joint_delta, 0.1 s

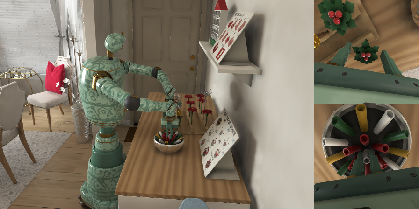R joints 83 44 -98 90 107 -88 164, 500 -249 904, 0 0 -100, 100 -1 0, 15. L joints 90 5 -103 75 115 -90 57, 484 -13 934, 0 0 -100, -65 -76 0, 71. Torso joints 373. Base. Camera 546 -1755 1691, -8 93 -35, 100 9 2

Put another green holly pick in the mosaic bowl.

R499502500501499501499485 L500499500498501499499481 B500500500
